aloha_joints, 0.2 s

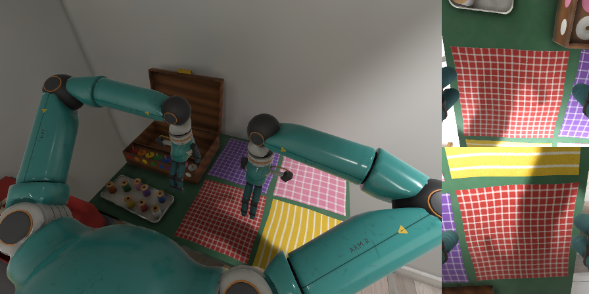R joints 141 86 -83 130 -62 91 79, 377 -194 947, 0 0 -100, -100 8 0, 111, tips 0 -65 146, 12 63 147, -12 63 147. L joints 148 53 -87 113 -61 83 84, 395 22 949, 1 1 -100, 100 -8 1, 112, tips 0 65 146, 12 -64 147, -12 -64 147. Torso joints 333. Base. Camera -5 -226 1479, 70 24 -68, 30 -95 -3
[2.586, 0.919, -1.527, 1.976, -1.066, 1.454, 1.473, 0.88, 0.000, 0.065, 0.146, 0.012, -0.064, 0.147, -0.012, -0.064, 0.147, 2.466, 1.495, -1.454, 2.271, -1.080, 1.581, 1.384, 0.88, 0.000, -0.065, 0.146, 0.012, 0.063, 0.147, -0.012, 0.063, 0.147, 0.333, 0.000, 0.000, 0.000]

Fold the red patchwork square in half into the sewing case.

[2.586, 0.910, -1.558, 1.994, -1.082, 1.416, 1.483, 0.76, 0.000, 0.058, 0.146, 0.012, -0.053, 0.147, -0.012, -0.053, 0.147, 2.445, 1.494, -1.462, 2.293, -1.107, 1.555, 1.395, 0.77, 0.000, -0.058, 0.146, 0.012, 0.052, 0.147, -0.012, 0.052, 0.147, 0.332, 0.000, 0.000, 0.000]
